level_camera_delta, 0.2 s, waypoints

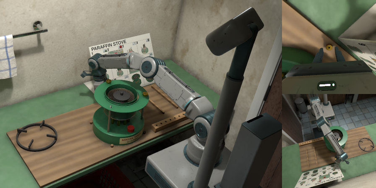R -63 1200 1616, 21 98 -3, 12 0 99, 38. Base. Camera 1253, 7 58 81, 99 -12 0

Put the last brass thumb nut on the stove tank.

R502516500500501500500 B500500500
